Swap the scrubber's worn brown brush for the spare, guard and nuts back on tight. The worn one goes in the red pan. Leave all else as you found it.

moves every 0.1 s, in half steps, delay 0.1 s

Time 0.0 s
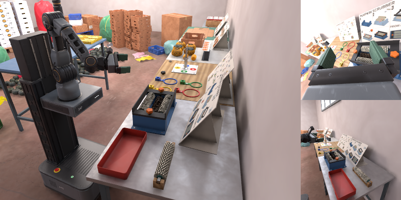C530 R471604528597508523519534408094e367553561

hold
B500500496
B500500486
B500500472
R500500498 B500500459
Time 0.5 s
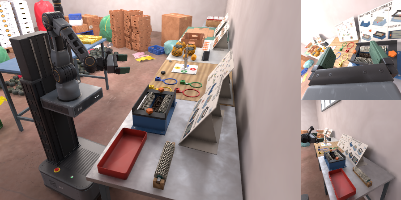C530 R470604525598508520517533407094e367553561

B500500447
R500500498 B500500438
B500500432
R500500498 B500500427
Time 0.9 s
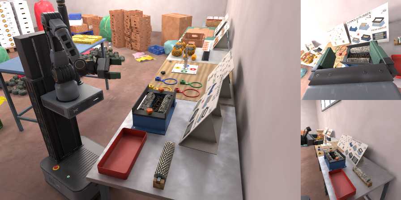C530 R461604506600508504501533406094e366553559

B500500425
B500500424
B500500428
B500500433
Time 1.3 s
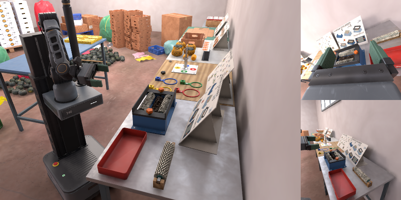C530 R443604482598508482480533408094e363553556

B500500442
B500500452
R500500502 B500500464
B500500477
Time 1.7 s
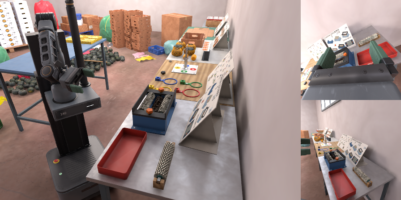C530 R428604468594508466465534412094e360553554

B501500489
R502500502 B507500498
B520500501
B535500501
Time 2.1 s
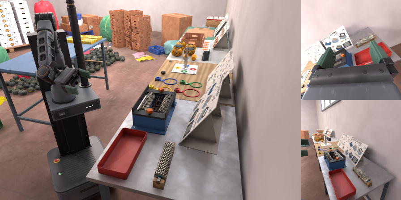C530 R426603465593507463463533413094e360553553

B546500501
B554500501
B558500500
B557500500
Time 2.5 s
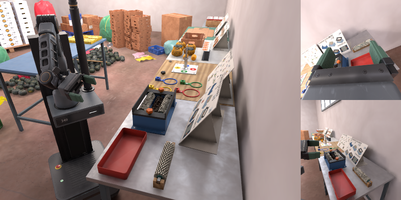C530 R436604447593508463463533414094e369553536

B551500500
B541500500
B528500500
B513500500
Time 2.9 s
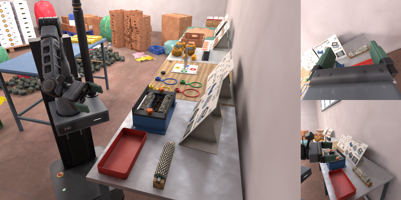C530 R447604429593508463463534414094e380553517

hold
hold
B501500500
B503500500
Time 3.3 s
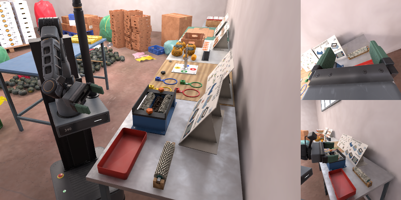C530 R447604427593508463463533413094e382553514

B504500500
B505500500
B506500500
B506500500
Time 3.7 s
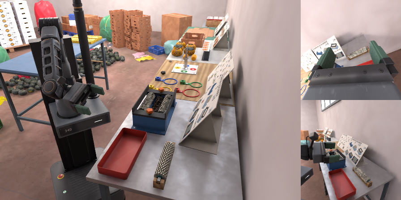C530 R448604426593508463463533414094e382553513

B507500500
B508500500
B509500500
B509500500
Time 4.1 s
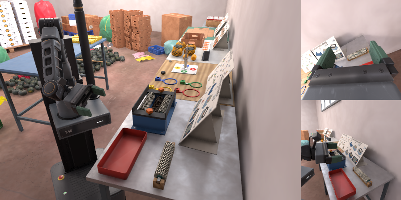C530 R450604423593508463463533414094e384553510

B509500500
B510500500
B511500500
B511500500
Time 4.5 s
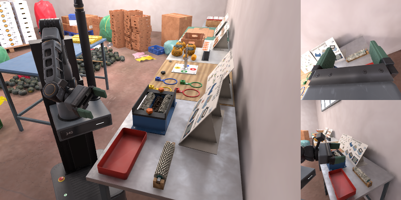C530 R452604419593508463463533414094e386553507

B511500500
B510500500
B510500500
B511500500
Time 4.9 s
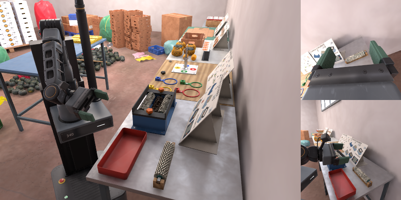C530 R454604415593508463463534414094e388553503

B511500500
B510500500
B510500500
B510500500
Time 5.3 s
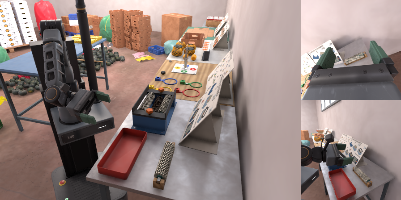C530 R456604411593508463463533414094e391553499

B509500500
B508500500
B508500500
B507500500
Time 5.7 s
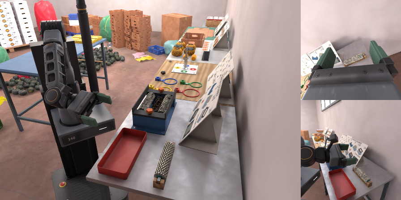C530 R458604408593508463463533414094e393553495

B507500500
B506500500
B505500500
B504500500
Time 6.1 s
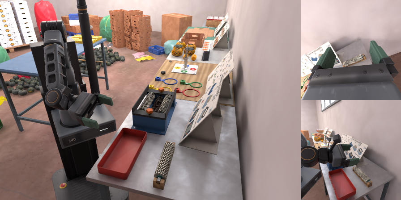C530 R460604405593508463463534414094e394553493

hold
B502500500
hold
hold
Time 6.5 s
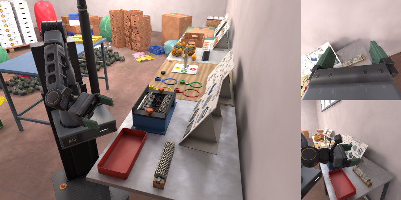C530 R460603404593507463463533413094e395553491

hold
hold
hold
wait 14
B500500506
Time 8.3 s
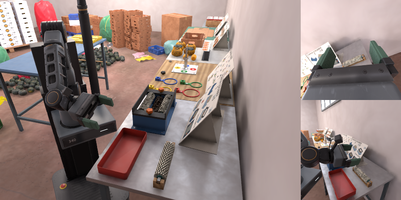C530 R460604404593508463463533414094e395553491

B500500518
B500500533
R502500502 B500500546
B500500558
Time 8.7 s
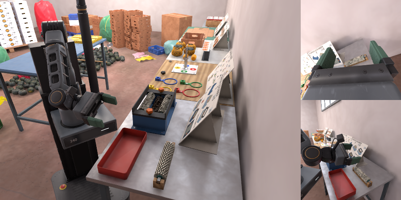C530 R465604408594508467467533412094e395553492

B500500567
B500500572
R500500502 B500500572
B500500572
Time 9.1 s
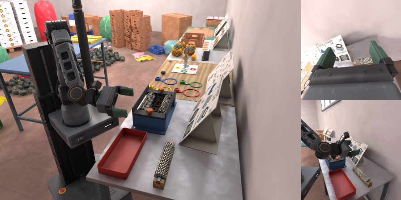C530 R483604425599508486484533407094e398553494

B500500568
B500500561
R500500498 B500500551
B500500538
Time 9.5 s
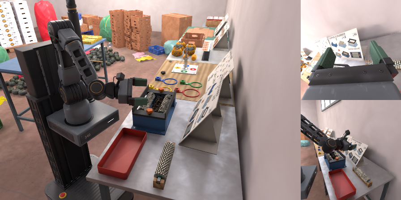C530 R498604447600508506503533406094e401553497

B500500524
R500500498
R499500496
hold
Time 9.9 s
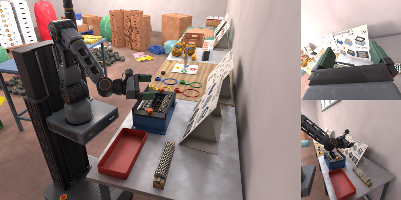C530 R502604456599508515511533406094e402553498

hold
hold
hold
R500508500e500508500
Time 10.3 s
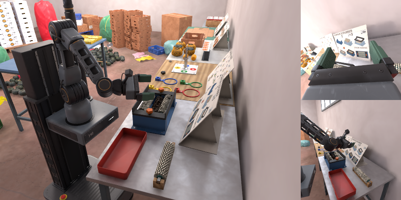C530 R502604455599508514511533406094e402553498

R500520500e500520500
R500534500e500534500
R500544500e502540498
R500550500e505542495
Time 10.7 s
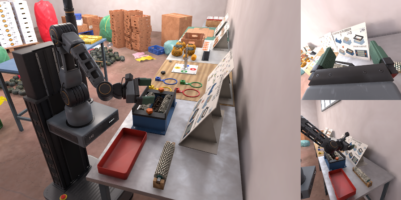C530 R502609455599508514511533406094e402557497

R500546500e504540497
R500540500e500540500
R500540500e500542500
R500542500e500542500
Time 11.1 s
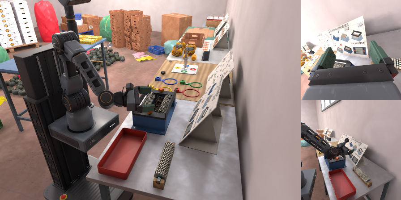C530 R502619455599508514511534406094e403566497

R500542500e500542500
R500540500e500542500
R500540500e500542500
R500540500e500542500
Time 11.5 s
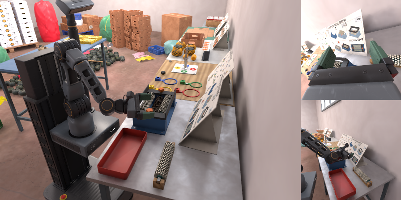C530 R502629455599507514511534406094e403575497

R500538500e498542500
R500532500e495542505
R500520500e495532505
hold
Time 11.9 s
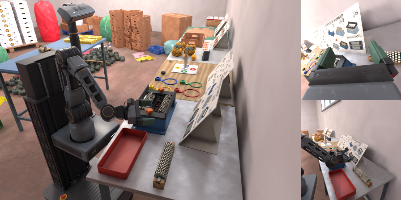C530 R502636455599508514511533406094e402584497

R500500498
hold
R500502500
hold
R501500506500498500466
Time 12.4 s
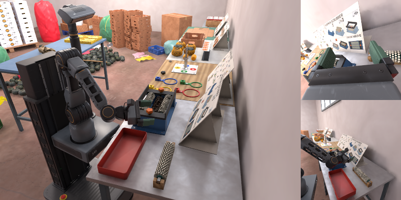C530 R502636455599508514511533406094e402586498

R507498515498492502500
R515496532499484504500
R522494548499476506500
R527492562498470509500
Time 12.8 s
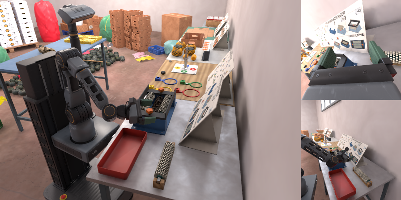C530 R504636459598509520516533407086e402586497

R528492568496466511500
R529490572496464511500
R529490572496464511500
R527492572496464511500
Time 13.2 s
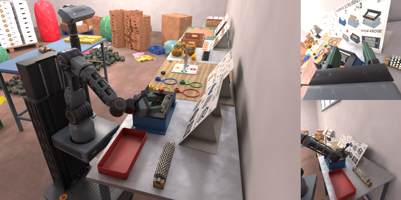C530 R510634473589517543536533413060e405586496

R525494570496464511500
R520494569494464511500
R518496568493466514500
R514498569491468516500
